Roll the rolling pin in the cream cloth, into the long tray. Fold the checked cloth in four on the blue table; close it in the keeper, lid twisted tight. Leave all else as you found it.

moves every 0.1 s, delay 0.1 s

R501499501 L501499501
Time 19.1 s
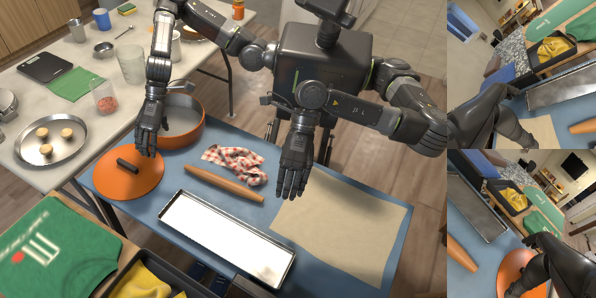C549 R446692424500600500471500404096t515488623i521606624m504606625r487607622l472604602e455627524 L537675378500600500529500596096t515512623i521394624m504394625r487393622l472396602e621642386

hold
R500499501
R499500501499502499500e497509503
R498502502499503497500e494517505
R497505501498503496500e492523505
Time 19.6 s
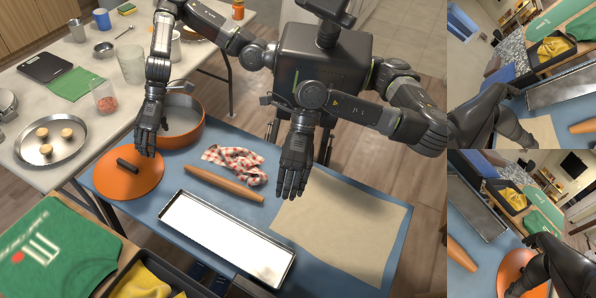C549 R446693424501600499470500405096t515488623i521606624m504606625r487607622l472604602e455628525 L537676378500600500529500596096t515512623i521394624m504394625r487393622l472396602e621642386

R497507500498503496500e491527504
R499508498498503495500e490532501
R502509495499503494500e489536499 L502499500
R505511490499503494500e488539492
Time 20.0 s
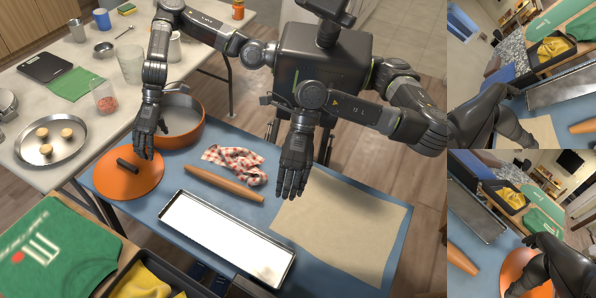C549 R444696424508600497466500406096t515488623i521606624m504606625r487607622l472604602e451639527 L537676378500600500529500596096t515512623i521394624m504394625r487393622l472396602e621642386

R509511485499502494500e488540487
R513510480499500495500e488539481
R517507475500498496500e489537474
R521503471500497497500e490533467
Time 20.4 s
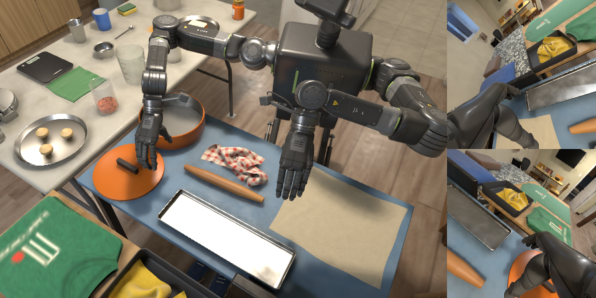C549 R448701417517599495464502407096t515488623i521606624m504606625r487607622l472604602e446655522 L537675378500600500529500596096t515512623i521394624m504394625r487393622l472396602e621642386

R525501468501496498500e491527462
R527495466501495501500e493520459
R528490466501495503500e496512454
R528487468501495505500e498507455
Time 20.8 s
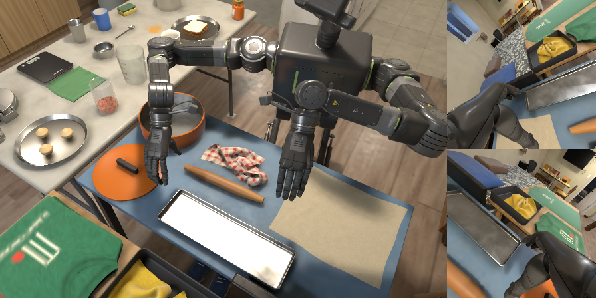C549 R458701404518598498470504405096t515488623i521606624m504606625r487607622l472604602e443666507 L537676378500600500529500596096t515512623i521394624m504394625r487393622l472396602e621642386

R527483470500495506500e500500458
R526482473500495507500e502496459
R523480476500496507500e503492464
R520482480500497507500e504490468
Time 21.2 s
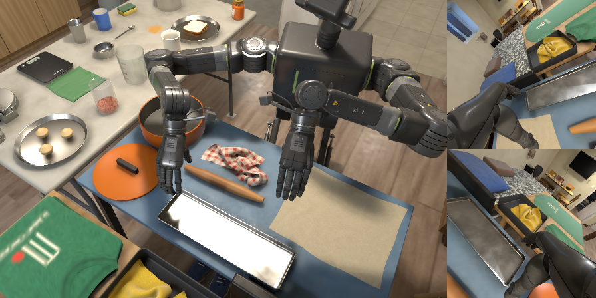C549 R468695392510600500476502403096t515488623i521606624m504606625r487607622l472604602e443667489 L537675378500600500529500596096t515512623i521394624m504394625r487393622l472396602e621642386

R516484485500498507500e504490475
R513486489500499506500e504491480
R509489493500499504500e503493487
R506494497
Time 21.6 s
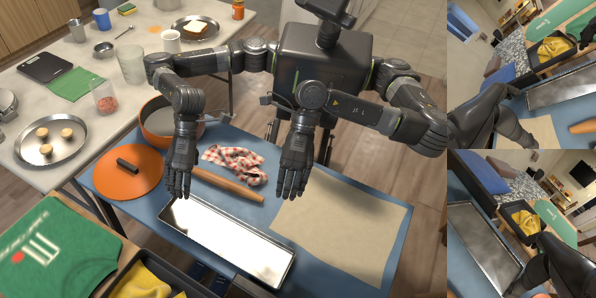C549 R474689386501600500479501402096t515488623i521606624m504606625r487607622l472604602e445663478 L537675378500600500529500596096t515512623i521394624m504394625r487393622l472396602e621642386

R503497499
hold
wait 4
R502497501
hold
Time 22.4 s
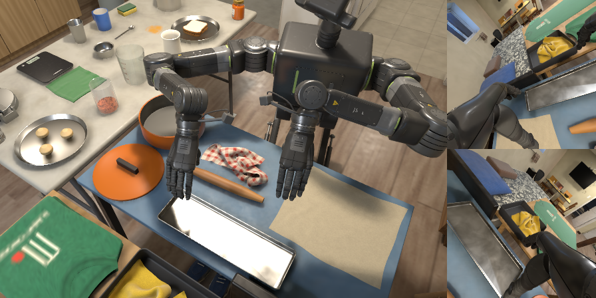C549 R474688385501600500479500402096t515488623i521606624m504606625r487607622l472604602e445662477 L537675378500600500529500596096t515512623i521394624m504394625r487393622l472396602e621642386

hold
hold
B499501499
B496507495
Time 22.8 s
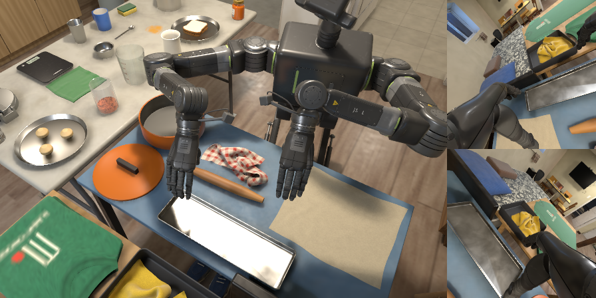C549 R475688385501600500479500402096t515488623i521606624m504606625r487607622l472604602e445662477 L537675378500600500529500596096t515512623i521394624m504394625r487393622l472396602e621642386

R502498502 B491518488
B485530480
B479540473
B475547468
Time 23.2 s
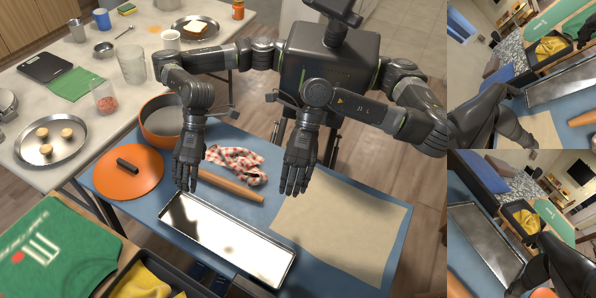C549 R480688392501600500475501403096t515488623i521606624m504606625r487607622l472604602e452662483 L542676382500600500533499594096t515512623i521394624m504394625r487393622l472396602e626642386

B473553464
B472556461
B472556461
B472555463
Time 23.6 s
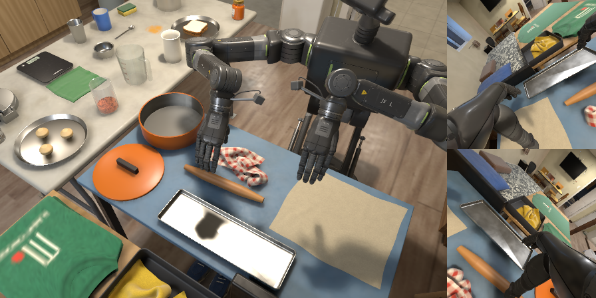C549 R495688408501600500464500407096t515488623i521606624m504606625r487607622l472604602e476662501 L556675391500600500543500590096t515512623i521394624m504394625r487393622l472396602e639642387

R501499500 B475551466
B478544470
B482535475
B486525482
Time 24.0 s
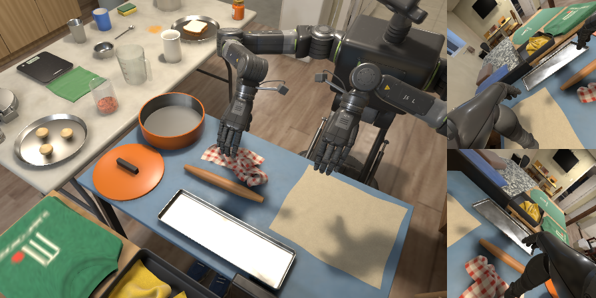C549 R511688421500600500455500411096t515488623i521606624m504606625r487607622l472604602e502662515 L569675398500600500552500585096t515512623i521394624m504394625r487393622l472396602e651642385

B492514491
hold
hold
hold
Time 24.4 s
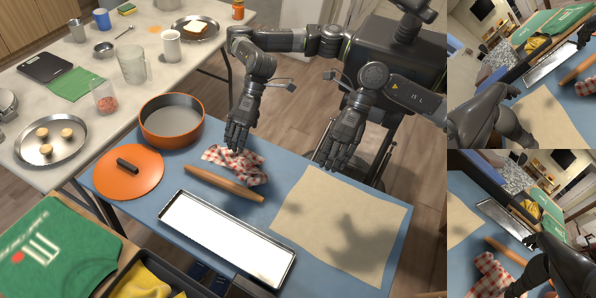C549 R515688424500600500453500412096t515488623i521606624m504606625r487607622l472604602e511662520 L573675399500600500554500584096t515512623i521394624m504394625r487393622l472396602e655642385

hold
R504497501500500501500
hold
hold
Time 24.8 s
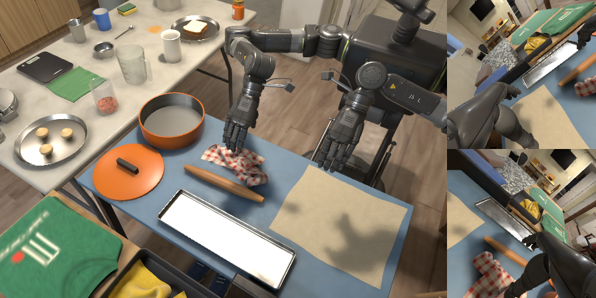C549 R514688424500600500453500412096t515488623i521606624m504606625r487607622l472604602e511662520 L572675399500600500554500584096t515512623i521394624m504394625r487393622l472396602e655642385

R500499500
hold
hold
hold
R498505497t500505501i500495501m500495500r500495500l500497502 L519507493500502500500t500495501i500505501m500505500r500505500l500503502
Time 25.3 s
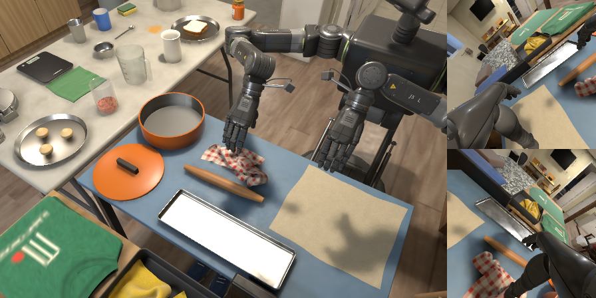C549 R514688424500600500453500412096t515488623i521606624m504606625r487607622l472604602e511662520 L572676399500600500554500584096t515512623i521394624m504394625r487393622l472396602e655642385

R493511493t500510501i500490501m500489500r500489500l500492504 L537516487500505500500t500490501i500510501m500511500r500511500l500508504
R492515491t500511501i500487501m500488500r500488500l500491504 L548521482500506500500t500489501i500512501m500512500r500512500l500509504
R492515491t500513500i500488500m500488500r500488500l501492504 L548521482500506500500t500488500i500512500m500512500r500512500l501508504
R491515492t500512500i500489500m500488500r500488500l501494503 L546521483500506500500t500488500i500511500m500512500r500512500l501506503e553517489
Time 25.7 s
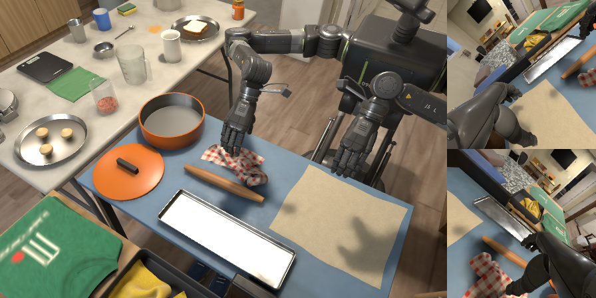C549 R511692422500600500453501412083t515497624i521595626m504596625r488596622l472597606e511663518 L583681395500600500558500581083t515502624i521405626m504404625r488404622l472403606e668647379

R490515492t500504500i500501500m500498500r500494500l500494502 L545521484500506500500t500488500i500511500m500512500r500512500l500510502e556516493
R490515492t500513500i500494500m500496500r500494500l500492501 L546520484501506500500t500488500i500511500m500512500r500512500l500510501e556516498
R491515491t500502500i500498500r500498500l500499500 L547521483501506500500t500494500i500502500m500501500r500505500l500508500e559517502
R492515491t500502500i500497500m500495500r500497500l500498499 L546521482500506500500t501480497i500509499m500504499r500504500l500506500
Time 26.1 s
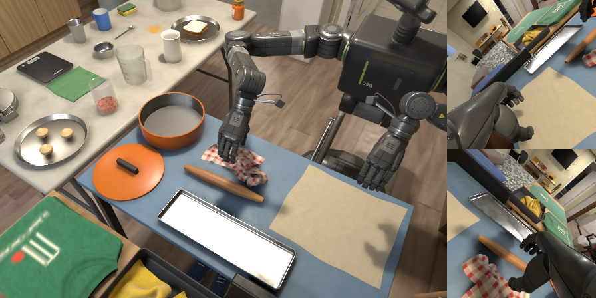C549 R507699418500600500453501412064t515509625i521588626m504588625r488586622l473587610e511666517 L602690388500600500565500576053t515488624i521419626m504419625r488419622l473415609e690654376

R492515491t500506500i500497500m500498500 L546521483500505500500t500499500i500503500m500503500
R491515492t501522497i500490499m500495499l500498500 L546521483500505499500t500494499i500506499
R490515492t500501500i500500499m500499500 L546520483500506500500t499507501i500499500
R491515492t500491500i500502500 L546521483500506500500
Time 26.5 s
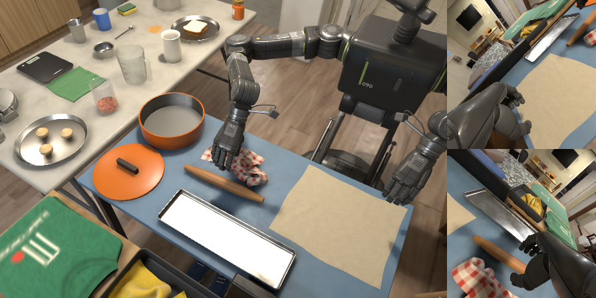C549 R503705414500600500453501412046t515520624i521580625m504583625r488583622l473585609e511668514 L620699381500600500571500571039t515479624i521425625m504423625r488423622l473421609e714661381

R491514492 L545521483500506500500
R491515492 L546521483500506500500
R491514492 L543519484500505500500
R494509495 L528512490500503500500
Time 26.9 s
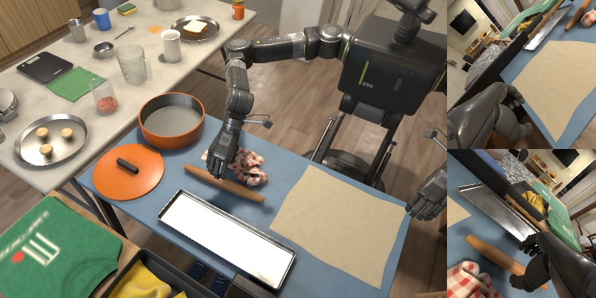C549 R499712411500600501453501412055t515512624i521582625m504583625r488583622l473585609e512671511 L638707374500600500577500564044t515483624i521424625m504423625r488423622l473421609e736664393

L511504497
hold
hold
hold
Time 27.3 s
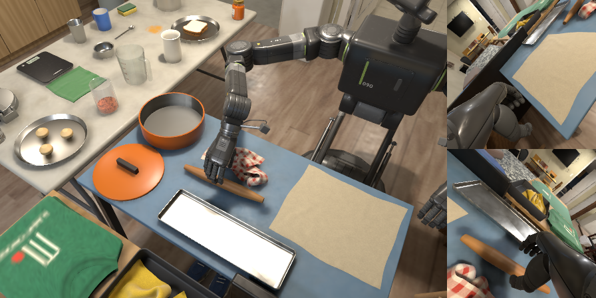C549 R498714409500600500453500412056t515511624i521582625m504583625r488583622l473585609e512672509 L646711372500600500578500562044t515483624i521424625m504423625r488423622l473421609e743664398

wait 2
L500498501
hold
L500498501
hold
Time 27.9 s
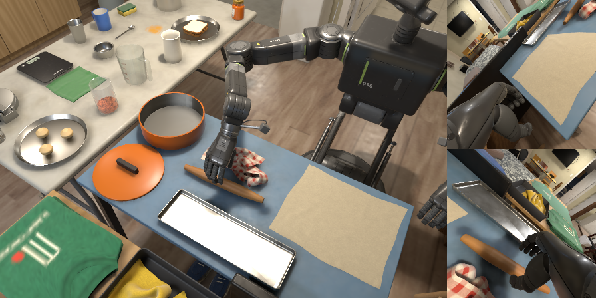C549 R498714409500600500453500412056t515511624i521582625m504583625r488583622l473585609e512672509 L646711372500600500578500562044t515483624i521424625m504423625r488423622l473421609e743664398

hold
R500512501
R500526501
R501534501e501509501
R500530501
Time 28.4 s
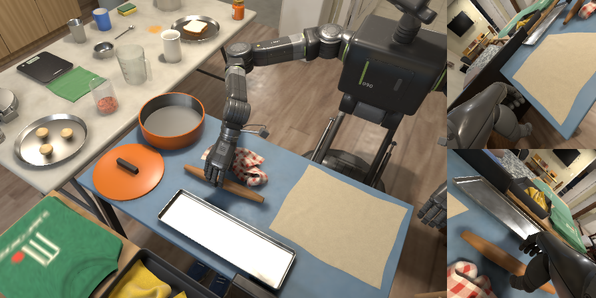C549 R498721409500600500453500412056t515511624i521582625m504583625r488583622l473585609e512674510 L646711372500600500578500562044t515483624i521424625m504423625r488423622l473421609e743664398

R500517501
R501506501
hold
Rt500503500i500497500m500497500r500497500l500497500
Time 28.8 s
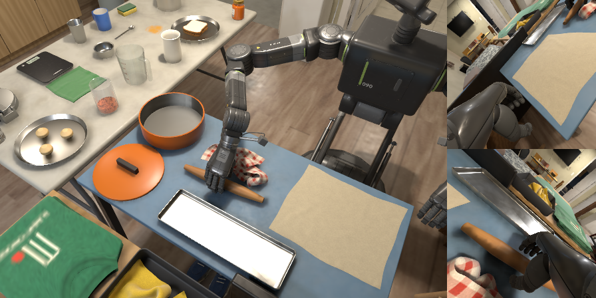C549 R498728409500600500453500412056t515511624i521582625m504583625r488583622l473585609e512676510 L645710372500600500578500562044t515483624i521424625m504423625r488423622l473421609e743664398

Rt500506500i500495500m500495500r500495500l500495500
Ri500495500m500495500r500495500l500495500
Rt500504500i500495500m500495500r500495500l500495500
Rt500504500i500495500m500495500r500495500l500495500
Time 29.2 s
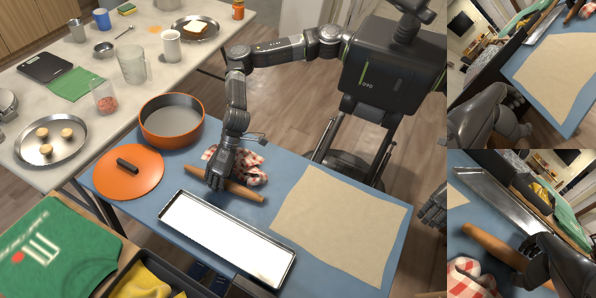C549 R498728409500600500453500412046t515517624i521577625m504578625r488578622l473580609e512676510 L646710372500600500578500562044t515483624i521424625m504423625r488423622l473421609e743664398

Ri500495500m500495500r500495500l500495500
Rt500504500i500495500m500495500r500495500l500495500
Rt500504500i500495500m500495500r500495500l500495500
Rt500504500i500494500m500495500r500495500l500495500
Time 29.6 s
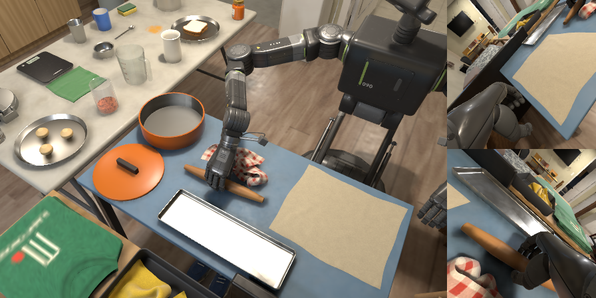C549 R498728409500600500453500412035t515521624i521571626m504571625r488571622l472573609e512676510 L646711372500600500578500562044t515483624i521424625m504423625r488423622l473421609e743664398

Rt500504500i500497500m500495500r500495500l500495500
Rt500507499i500497499m500499499r500495500l500496500
Rt501516497i500493498m500498499r500498499
R500497501t501523494i500490497m500496498r500497499
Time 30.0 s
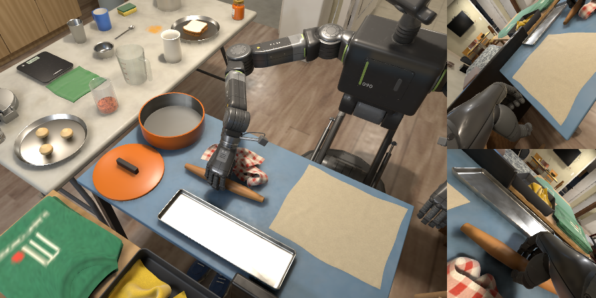C549 R498728409500600500453500412032t515522625i521568625m504569625r487567622l472567609e512676510 L646711372500600500578500562044t515483624i521424625m504423625r488423622l473421609e743664398

R501486501r500496499
R503474500t501522494i499487497m500493498r500496499l500497500
R507467499
R512469498
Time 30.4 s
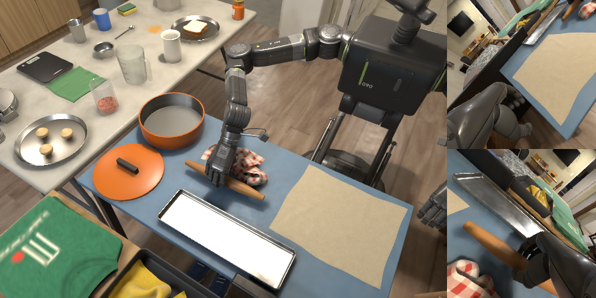C549 R498722409500600500453500412030t516524624i521569626m504569625r487568622l472565609e512675510 L645710372500600500578500562044t515483624i521424625m504423625r488423622l473421609e743664398

R519472496500501500500 L501499501
R525476495500503500500
R532480494500504500500
R536482493500504500500
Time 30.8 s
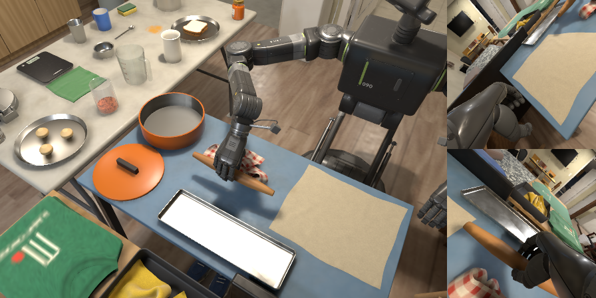C549 R507711407500600500451500413030t516523624i520568626m504568625r487567622l472564609e512672508 L646710372500600500578500562044t515483624i521424625m504423625r488423622l473421609e743664398

R539483492500503500500e502493483
R537485492500503500500e503493482
R524489495
hold
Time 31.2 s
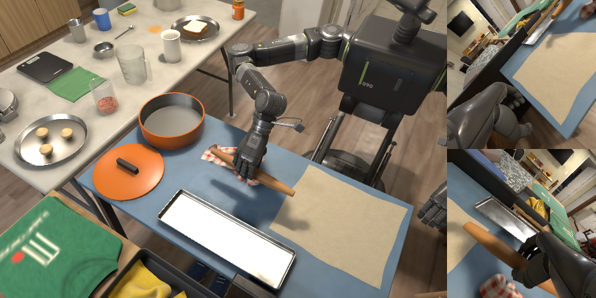C549 R521705404500600500447500415030t516523624i520568626m504568625r487567622l472564609e513669502 L646710372500600500578500562044t515483624i521424625m504423625r488423622l473421609e743664398

R501498501t499522494
hold
hold
hold
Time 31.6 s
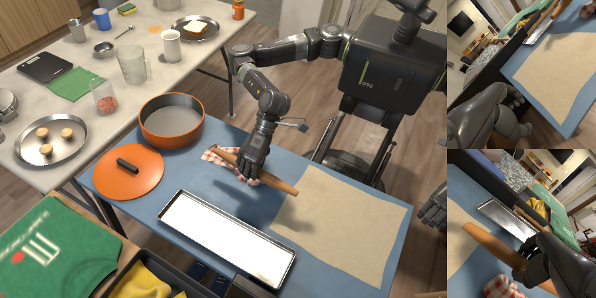C549 R522705404500600500447500415030t515523624i520568626m504568625r487567622l472564609e513669500 L646711372500600500578500562044t515483624i521424625m504423625r488423622l473421609e743664398

hold
R499499501
hold
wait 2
R520502496
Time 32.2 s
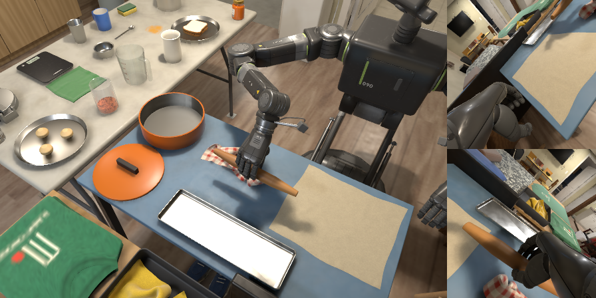C549 R522705404500600500447500415030t515523624i520568626m504568625r487567622l472564609e513669500 L646711372500600500578500562044t515483624i521424625m504423625r488423622l473421609e743664398

R540505490
R552506486
R552506485e511503467
R551506486e513502466
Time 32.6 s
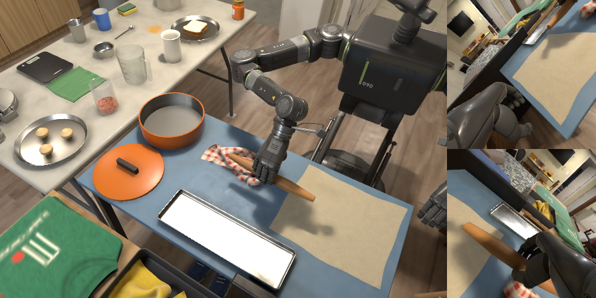C549 R537707400500600500447500415030t515523624i520568626m504568625r487567622l472564609e515671493 L646711372500600500578500562044t515483624i521424625m504423625r488423622l473421609e743664398

R551506486e515503465 L500498502
R550506486e518505464
R551506486e521505463
R550506486e523505464
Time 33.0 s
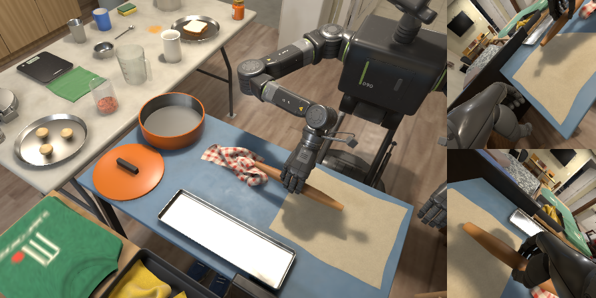C549 R558711394500600500447500415030t515523624i520568626m504568625r487567622l472564609e521672479 L646710372500600500578500562044t515483624i521424625m504423625r488423622l473421609e743664398

R550506487e526505464
R549507487e528505466
R547506488e529505468
R541507489e527505473
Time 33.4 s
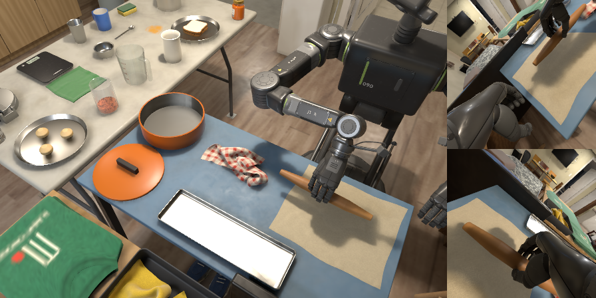C549 R578714388500600500447500415030t515523624i520568626m504568625r487567622l472564609e532674465 L646710372500600500578500562044t515483624i521424625m504423625r488423622l473421609e743664398

R536509491500499500500e525506477
R527511493e520506484
R519513496
R511514498
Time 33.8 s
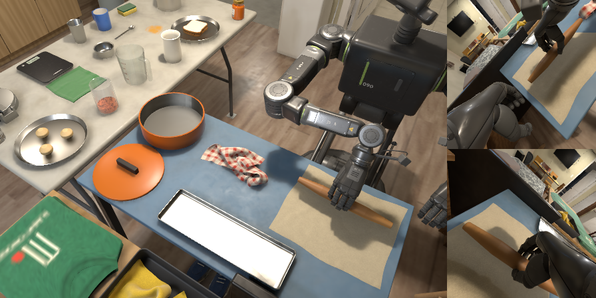C549 R592718384500600501447500415030t515523624i520568626m504568625r487567622l472564609e542676455 L646710372500600500578500562044t515483624i521424625m504423625r488423622l473421609e743664398

R506515500
R502516501t498522494r501496499
R500516501t499517496i500490498m500496499r501497499
R499510501t500506499i500497499m500498500r500499500
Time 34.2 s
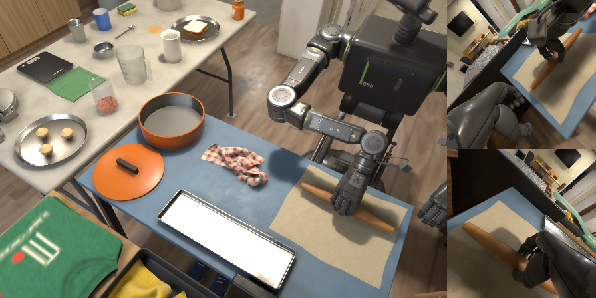C549 R594725384500600500447500415030t515523624i520568626m504568625r487568622l472564609e545680454 L646710372500600500578500562044t515483624i521424625m504423625r488423622l473421609e743664398

Rt501500500i500501500m500501500r499500500l500501500
Rt500499500i500501500r500501500l500502500
Rt500499500i500502500m500502500r500502500l500503500
Rt500498500i500502500m500503500r500503500l500503500
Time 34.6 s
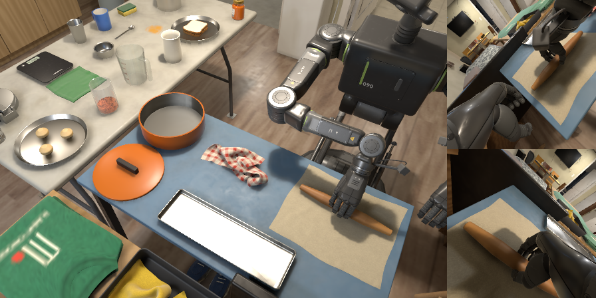C549 R594727383500600500447500415033t515521625i520570626m504570626r487569622l472565609e545682455 L646710372500600500578500562044t515483624i521424625m504423625r488423622l473421609e743664398

R500499501t500495500i500506500m500506500r500507500l500507500
Rt500490500i500511500m500510500r500512500l500516500
Rt500492500m500509500l501513500
Rl501508500
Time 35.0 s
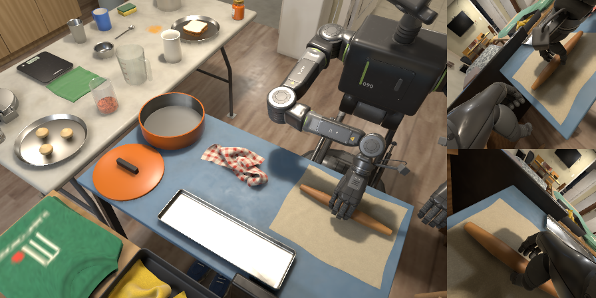C549 R594727383500600500447500415049t515514625i520579626m504578626r487579622l472578610e545682455 L646710372500600500578500562044t515483624i521424625m504423625r488423622l473421609e743664398

Rl500504500
hold
R500497502
R499488503
R498477504
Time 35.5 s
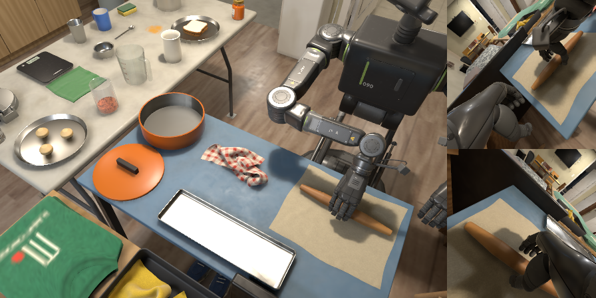C549 R594727384500600500447500415055t515511625i520582626m504582626r487582622l472584609e545682455 L646710372500600500578500562044t515483624i521424625m504423625r488423622l473421609e743664398

R496474509
R494478515t500503500i501498500m500497500r500497500l500498500e489487505 L497499503
R490483525500495500500t500506500i501496500m500495500r500495500l500496500 L486502510
R486488532500491500500i500495500l500496500 L474506518e478502482
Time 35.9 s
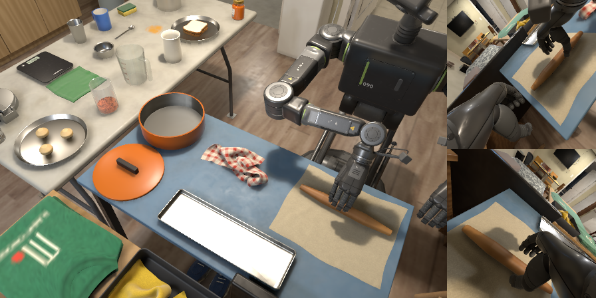C549 R592718388500600500448500415053t515513625i521581626m504580626r487580622l472583609e542678455 L645711372500600500578500562044t515483624i521424625m504423625r488423622l473421609e743664398

R483495540500488500500i500498499m500498499l500497500 L467509523
R482500543500487500500t500510498i500495499m500497499 L467510523
R484505543501487500500t500501500i500499500m500499500 L471512521
R485508537501488500500 L475513517
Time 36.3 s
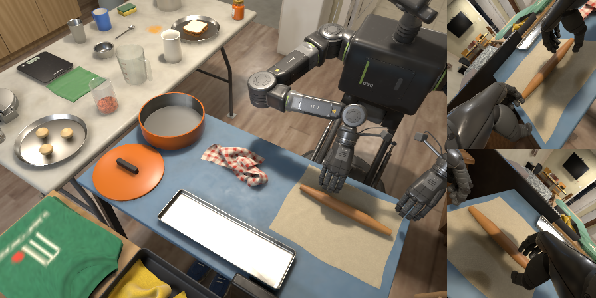C549 R585716403500600500463499407039t515521624i521575625m504576625r487577622l472579609e530676468 L632715380500600500578500562044t515483624i521424625m504423625r488423622l473421609e732666390

R489512529 L481515513
R492516521501497499500 L487518510
R496519513 L492520506
R497520507 L496521503
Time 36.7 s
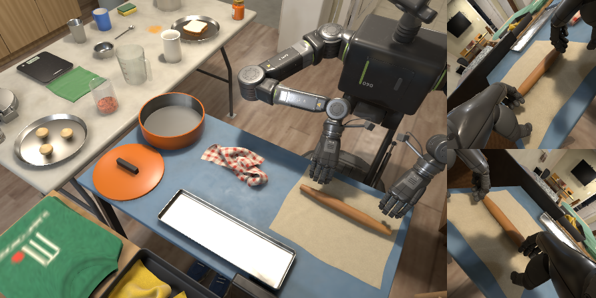C549 R581722414500600500471501404043t515518625i521576626m504576625r487577622l472579609e522679480 L625722385500600500578500562044t515483624i521424625m504423625r488423622l473421609e723671385

R499513503 L499514502e497503499
Re499500500 Le499499499
hold
L500498501
